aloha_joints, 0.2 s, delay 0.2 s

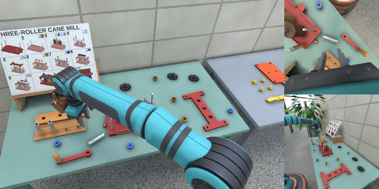R joints -11 5 95 -2 85 -21, 674 114 152, -9 -6 -99, -55 84 0, 36. Camera 127 289 869, 51 -47 -72, -65 -76 4
[-0.200, 0.084, 1.662, -0.043, 1.491, -0.374, 0.32]

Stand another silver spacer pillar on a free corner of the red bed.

[-0.265, 0.073, 1.766, -0.167, 1.420, -0.923, 0.32]
